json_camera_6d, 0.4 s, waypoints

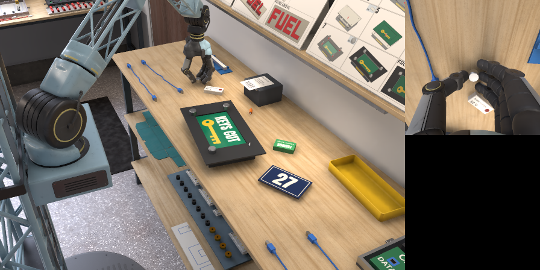R -21 -249 1818, 0 82 57, 91 -24 33, 20, tips 0 -20 176, 30 17 177, 0 23 179, -30 17 177. Camera 869, -2 -82 -57
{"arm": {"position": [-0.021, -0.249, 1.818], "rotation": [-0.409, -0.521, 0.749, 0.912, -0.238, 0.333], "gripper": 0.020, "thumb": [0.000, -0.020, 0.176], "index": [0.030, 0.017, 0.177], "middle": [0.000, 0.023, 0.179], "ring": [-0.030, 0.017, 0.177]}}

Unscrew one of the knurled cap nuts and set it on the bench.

{"arm": {"position": [-0.021, -0.242, 1.823], "rotation": [-0.411, -0.523, 0.746, 0.912, -0.244, 0.331], "gripper": 0.006, "thumb": [0.000, -0.014, 0.174], "index": [0.030, 0.017, 0.177], "middle": [0.000, 0.012, 0.176], "ring": [-0.030, 0.017, 0.177]}}
